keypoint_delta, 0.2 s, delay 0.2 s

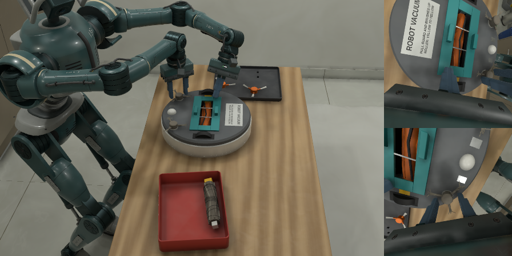R -75 941 1408, 1 100 -1, -91 0 -42, 46. L 62 945 1401, -30 87 -39, -95 -27 15, 0. Base. Camera 1036, -2 62 79, 100 3 0

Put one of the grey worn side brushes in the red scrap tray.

R504501499500500501500500501 L501518499498502503498502504 B500500500
